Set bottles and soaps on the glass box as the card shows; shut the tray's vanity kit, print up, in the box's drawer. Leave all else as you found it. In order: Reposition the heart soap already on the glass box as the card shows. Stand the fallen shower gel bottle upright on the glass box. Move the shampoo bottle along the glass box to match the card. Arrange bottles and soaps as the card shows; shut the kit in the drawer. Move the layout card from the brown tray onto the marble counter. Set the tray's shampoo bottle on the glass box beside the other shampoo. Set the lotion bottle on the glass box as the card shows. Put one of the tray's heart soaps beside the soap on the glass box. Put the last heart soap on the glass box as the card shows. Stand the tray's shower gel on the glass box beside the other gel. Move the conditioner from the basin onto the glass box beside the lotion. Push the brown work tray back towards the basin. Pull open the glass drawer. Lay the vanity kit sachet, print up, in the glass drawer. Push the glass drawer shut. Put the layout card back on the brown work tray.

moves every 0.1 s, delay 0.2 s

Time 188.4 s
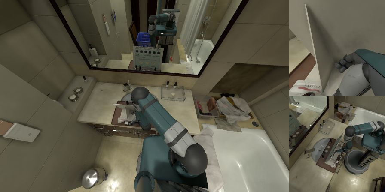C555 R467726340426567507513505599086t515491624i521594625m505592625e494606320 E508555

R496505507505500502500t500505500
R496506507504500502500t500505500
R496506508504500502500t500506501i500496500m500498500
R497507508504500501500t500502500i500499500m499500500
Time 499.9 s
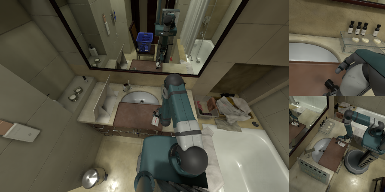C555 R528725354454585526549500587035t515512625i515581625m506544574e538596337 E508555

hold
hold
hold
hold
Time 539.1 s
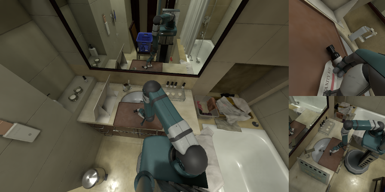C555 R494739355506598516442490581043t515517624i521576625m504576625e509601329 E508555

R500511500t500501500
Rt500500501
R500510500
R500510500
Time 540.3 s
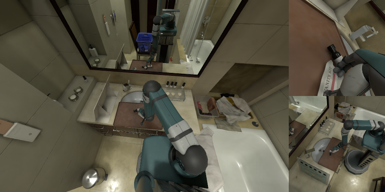C555 R494740357507599515442492581046t516517624i521579625m505577625e509601331 E508555

R499516501501500501500t499488501i500503500
R499517501t499486501i500504500m500509501
R498517501t499486501
R498518501t499482500i500504500m500513501
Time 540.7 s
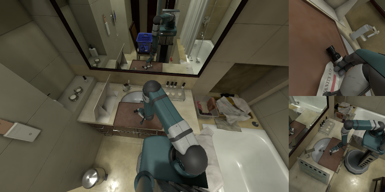C555 R493740358507599513442493581053t516513624i521583625m504581624e509601331 E508555

R498518501500499500500i500502500
R499519501t499480498i500505500m501516500
R499519500t498479498m501516501
R499519500499500500500t498479498i500503500m501518501
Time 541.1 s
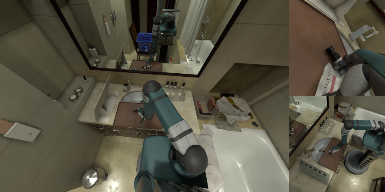C555 R493739359507599514442493581060t516510625i521586625m503583624e509601331 E508555

R499518499t497479498m501519501
Rt497478497m501519500
Rt497477496m501520500
Ri500499500m500512500
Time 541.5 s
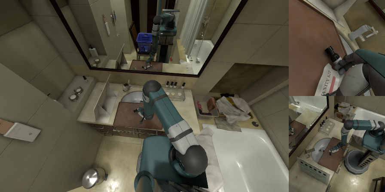C555 R493739359507599514443492582064t517508626i521589625m504585625e509601331 E508555

R499519498t498493499i500496500m500501500
Rt499502500i500492501m500497500
Rt499506499i500491500m500496500
Rt499504500m500498501
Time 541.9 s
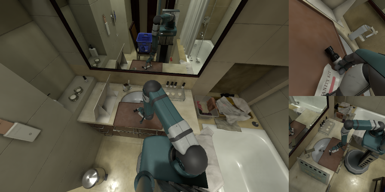C555 R493739359507599514443492582061t516508625i521587625m504583625e509601331 E508555

Rt499504499i500495499m500498500
Rt500504500i500496500m500497501
Rt499492500i500510500m500515501
Rt499495501i500506501m500515502
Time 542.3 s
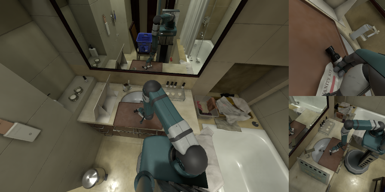C555 R493740358508599512442495581051t516511624i521579625m504576624e509601331 E508555

Rt499488500i500513500m500524500
R498517502t499490501i500501500m500520501
R497518502t499483500i500508500m500525499
R497518502500499500500t498485500i500501500m500520500
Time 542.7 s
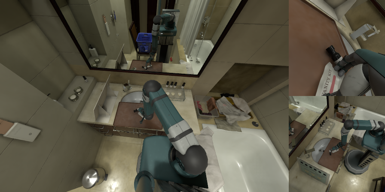C555 R493740359508599513442494581060t516510624i521588626m504583625e509601331 E508555

R497518502t498479498i500508500m500528498
R497518502i500502499m500523498
R497518502t498473495i500507500m500531496
R497518502t498472493m500532495
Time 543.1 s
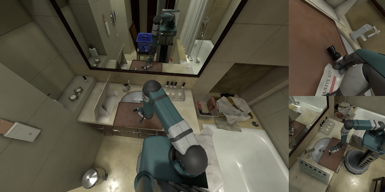C555 R492739360508599513442494581069t516507626i521594626m504588625e509600331 E508555

Rt497471493i500505500m500534495
R498518501t498469491i500504499m500535494
Rt498468490i500504499m500536494
Rt498468489i500502499m499534493
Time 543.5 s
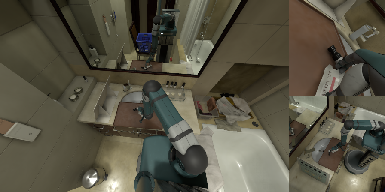C555 R492739360507599513442493581074t516504627i521597626m505591625e509601331 E508555

R501516496499500500500t499474490m498508498
Ri500499500m499481505
Rt502503502i500493502m500486504
R500508498t503531511i501481503m500486503
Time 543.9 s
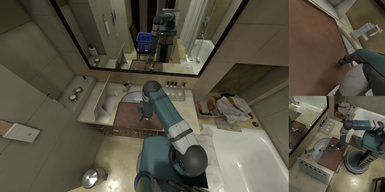C555 R492741360508599511442496581096t512475617i520603624m504623620e509602330 E508555

Rt504549511i501471502m500488501
Rt504555510i501467501m500487501
Rt505552507i500469500m500488501
Rt506545503i500476498m500493501
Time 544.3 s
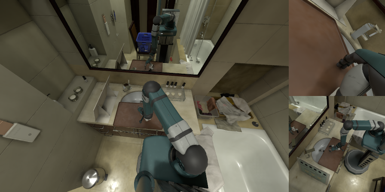C555 R492741360508599512442495581096t510485621i520595626m504602624e509601330 E508555

Rt507540501i500481498m500495502
R499501502t507534499i500486498m500496501
R497500501t506528498i501490498m500496500
R494499500t504486497i501524500m500502499
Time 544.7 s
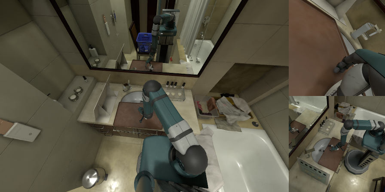C555 R493740360509599510442497582065t510503626i520574626m504593626e509599330 E508555

R496489497t503464497i501531501m500508499
R499483498t501469499
Rt500486499
R501498500t499498500
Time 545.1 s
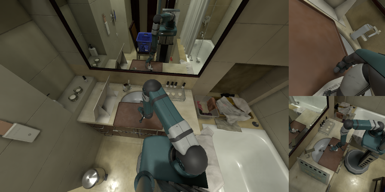C555 R492736359508599512442495581078t516501625i521593626m504596625e509596328 E508555

hold
R500499500
R503492498500501501500t500501500
R508484497500504502500
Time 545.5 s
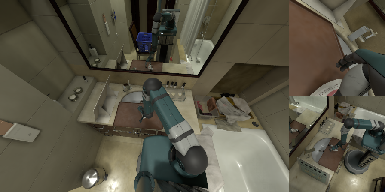C555 R492735359508599512442495581089t515494624i521599625m504599625e510595328 E508555

R516483494500507504500
R524487492500511506500
R529491491500513507500
R530493490499514507500
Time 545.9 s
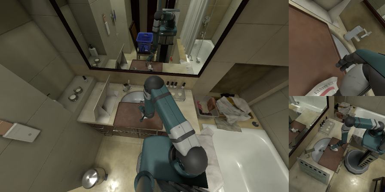C555 R497729357504599511449492585088t515495624i521599625m504599625e513590328 E508555

R531493490499514506500
R531493490500514506500
R530493490500514507500
R529493490500514507500
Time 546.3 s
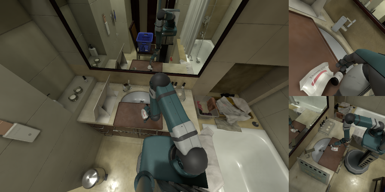C555 R509725353497599511468489594088t515495624i521599625m504599625e521588331 E508555

R526494492500513506500
R521496494501510504500
R513498496501506502500
R505499498500502501500
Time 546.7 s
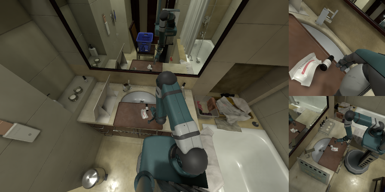C555 R520722349489599512488487598088t515495624i521599625m504599625e529588333 E508555

hold
hold
hold
R501500501500500500500
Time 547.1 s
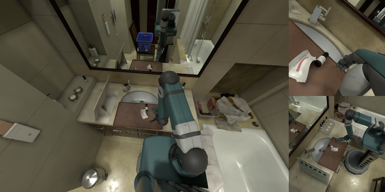C555 R522722348488598513492486599088t515495624i521599625m504599625e530588333 E508555

hold
hold
hold
hold
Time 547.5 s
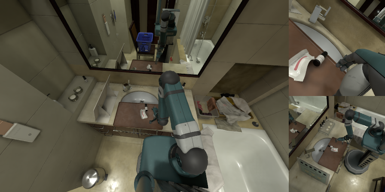C555 R522722348488598513492486599088t515495624i521599625m504599625e530588333 E508555

hold
hold
hold
hold
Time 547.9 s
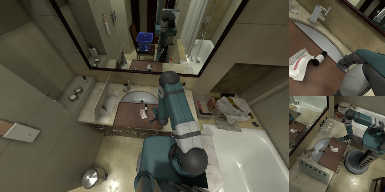C555 R522722348488598513492486599088t515495624i521599625m504599625e530588333 E508555

hold
hold
hold
hold
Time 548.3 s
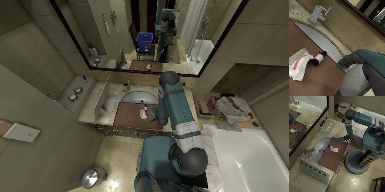C555 R522722348488598513492486599088t515495624i521599625m504599625e530588333 E508555

hold
hold
hold
hold
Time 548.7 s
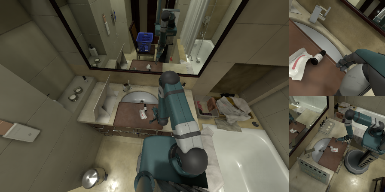C555 R522722348488598513492486599088t515495624i521599625m504599625e530588333 E508555

hold
hold
hold
hold
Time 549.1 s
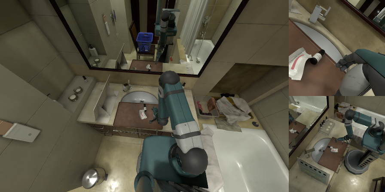C555 R522722348488598513492486599088t515495624i521599625m504599625e530588333 E508555

hold
hold
hold
hold
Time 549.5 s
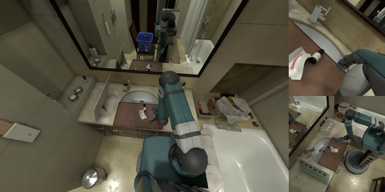C555 R522722348488598513492486599088t515495624i521599625m504599625e530588333 E508555

hold
hold
hold
hold
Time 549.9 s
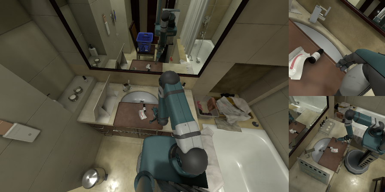C555 R522722348488598513492486599088t515495624i521599625m504599625e530588333 E508555

hold
hold
hold
hold
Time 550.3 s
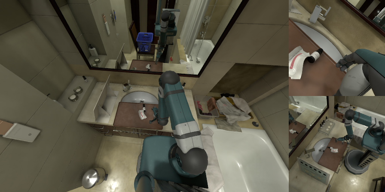C555 R522722348488598513492486599088t515495624i521599625m504599625e530588333 E508555

hold
hold
hold
hold
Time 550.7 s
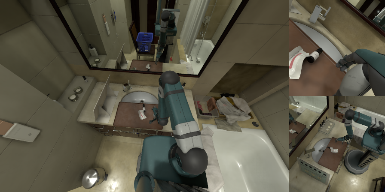C555 R522722348488598513492486599088t515495624i521599625m504599625e530588333 E508555

hold
hold
hold
hold
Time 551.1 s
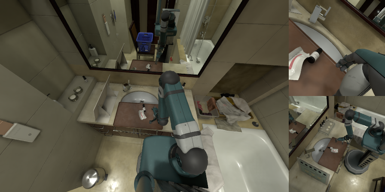C555 R522722348488598513492486599088t515495624i521599625m504599625e530588333 E508555

hold
hold
hold
hold
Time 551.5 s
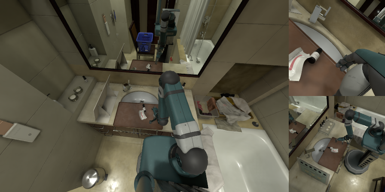C555 R522722348488598513492486599088t515495624i521599625m504599625e530588333 E508555

hold
hold
hold
hold
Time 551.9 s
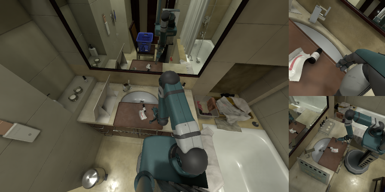C555 R522722348488598513492486599088t515495624i521599625m504599625e530588333 E508555

hold
hold
hold
hold
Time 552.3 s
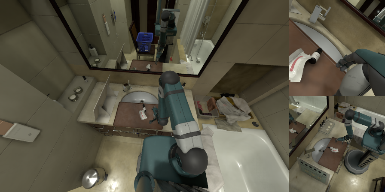C555 R522722348488598513492486599088t515495624i521599625m504599625e530588333 E508555

hold
hold
hold
hold
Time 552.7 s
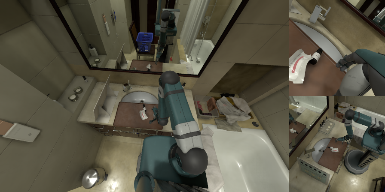C555 R522722348488598513492486599088t515495624i521599625m504599625e530588333 E508555

hold
hold
hold
hold
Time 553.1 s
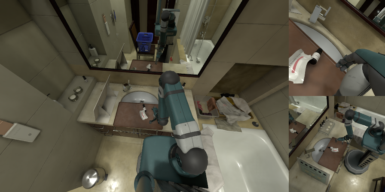C555 R522722348488598513492486599088t515495624i521599625m504599625e530588333 E508555

hold
hold
hold
hold
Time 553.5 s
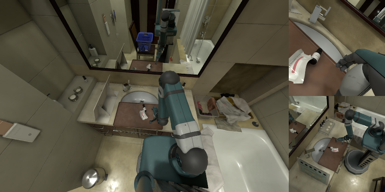C555 R522722348488598513492486599088t515495624i521599625m504599625e530588333 E508555

hold
hold
hold
hold
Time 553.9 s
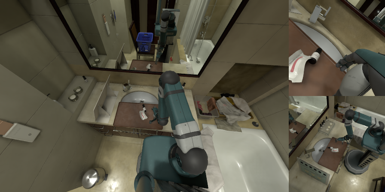C555 R522722348488598513492486599088t515495624i521599625m504599625e530588333 E508555

hold
hold
hold
hold
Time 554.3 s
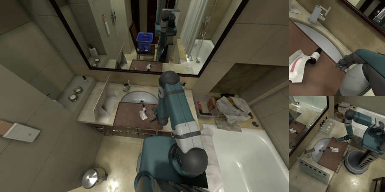C555 R522722348488598513492486599088t515495624i521599625m504599625e530588333 E508555

hold
hold
R496501507500499500500t500504500i500496500m500496500
R491502517501497499500t500510501i500494501
R486504529502496498500t500503500i500496500
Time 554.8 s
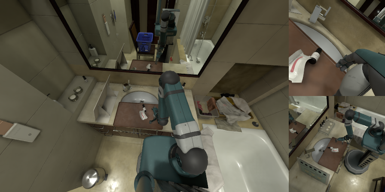C555 R521722350488598513491486599084t515497624i521596626m504597625e530588333 E508555

R481505538503495498500t500512501i500494501m500496500
R477505545503494498500t500498499i500501499m500499500
R476505547503494497500
R475505549504494497500t500494499i500503499
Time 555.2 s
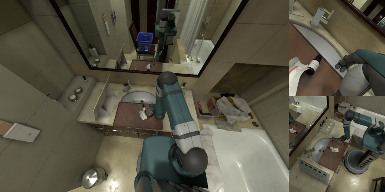C555 R514724364490598516484483597072t515505625i521591626m504593625e526589333 E508555

R475506548504494497500t500497500
R477505544504495498500
R481506537503496498500
R487509526502497499500
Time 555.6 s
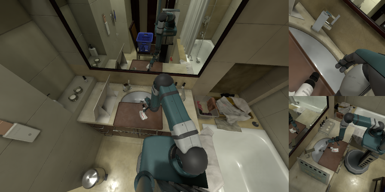C555 R504727385493598520474479594079t515500624i521594625m504594625e523594333 E508555

R492513515
R497516506501499500500
R498516502
R496513500
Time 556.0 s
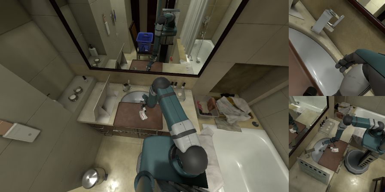C555 R500733392494598521471478593079t515500624i521594625m504594625e521602334 E508555

R493510498500499500500
R490505498500498500500
R488501497500497500500
R487499497500497500500
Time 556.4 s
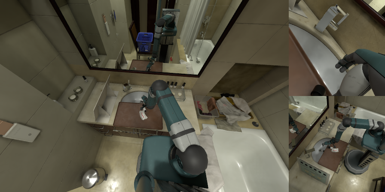C555 R497736392493597521470478593079t515500624i521594625m504594625e520606334 E508555

R486499496500497500500
R486500496500497500500
R487500495500497500500
R487500494
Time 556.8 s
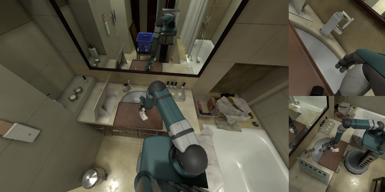C555 R491736391492598521466478591079t515500624i521594625m504594625e517606333 E508555

R488500493500498501500
R489500492500497500500
R489500490500497500500
R490499490500497500500
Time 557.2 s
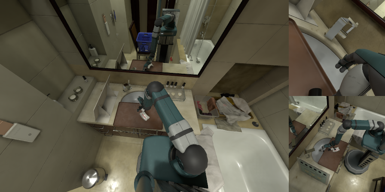C555 R486736388491597521462478590079t515500624i521594625m504594625e513606332 E508555

R491500489500498500500
R492500489500498500500
R492500488500498500500
R493500487500498500500
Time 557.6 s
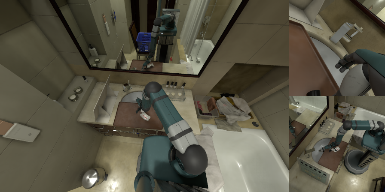C555 R482736383491597520459478589079t515500624i521594625m504594625e511605331 E508555

R495500487500498500500
R496500487500498500500
R497499489
R498495493500499500500
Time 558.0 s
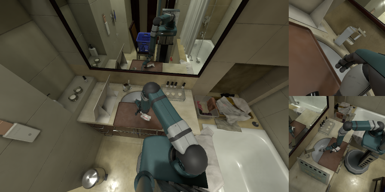C555 R480736378490597520456478587079t515500624i521594625m504594625e508604329 E508555

R499490496
R503485496
R509483492499502501500
R518486482497504501500
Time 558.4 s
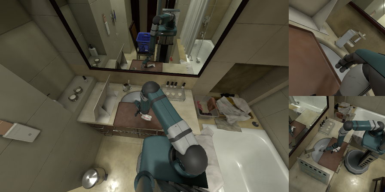C555 R480732375490597520456478587079t515500624i521594625m504594625e508600329 E508555

R527491471496505501500
R533493463496505501500
R536493461496506501500
R535493462496507501500
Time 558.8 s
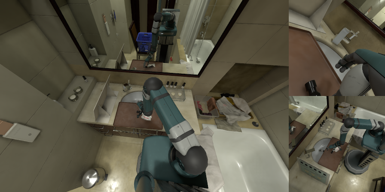C555 R490727364489598516462481590079t515500624i521594625m504594625e511593328 E508555

R532494465496506501500
R525496473497505500500
R517497481498504500500
R509498491
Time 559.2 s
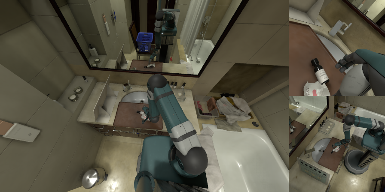C555 R503725350489599512470485594079t515500624i521594625m504594625e516590329 E508555

R503499497499501500500
hold
hold
R501502501504498499500t500506500i500493500m500494500
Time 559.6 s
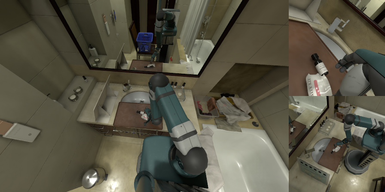C555 R505724347489599511472486595079t515500624i521594625m504594625e517590330 E508555

R501503502508496498500t500512500i500487500m500488500
R501505503513493497500t500512500i500487500m500488500
R501507503517492496500t500503500i500498500m500499500
R501508502517492496500t501515499i500490500m500495500
